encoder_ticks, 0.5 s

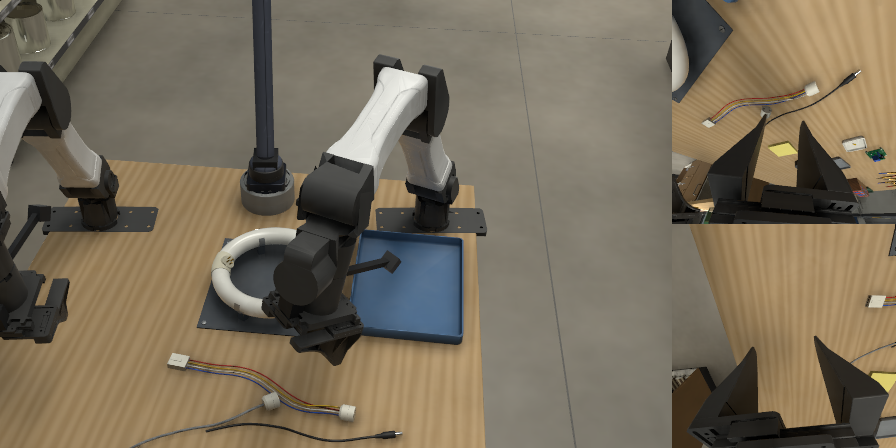R joints -1 30 70 85 87 0, 398 -295 113, -9 5 -99, 1 100 5, 75. L joints 26 32 67 67 83 -30, 451 114 104, 17 -21 -96, 84 55 2, 44. Camera 1159 113 933, -76 1 -65, 1 100 1
2040,2388,2841,3020,3038,2043,75,2340,2408,2811,2812,2994,1703,44

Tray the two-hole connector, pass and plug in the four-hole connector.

2040,2388,2841,3020,3038,2043,75,2406,2484,2766,2762,2984,1685,44
